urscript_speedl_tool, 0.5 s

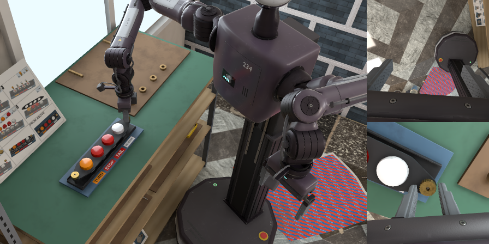R -166 1167 1099, 0 100 0, -4 0 100, 33. L 283 838 532, 0 100 0, -61 0 79, 110. Base. Camera 1247, 4 74 68, 100 -5 0

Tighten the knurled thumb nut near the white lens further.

speedl(in_tool([0.068, -0.014, -0.145, 0.00, 0.00, 0.00]), a=5) # right
rq_move(93) # right
speedl(in_tool([-0.001, 0.000, 0.000, 0.00, 0.00, 0.00]), a=5) # left
rq_move(0) # left
set_base([0.000, 0.000, 0.000])
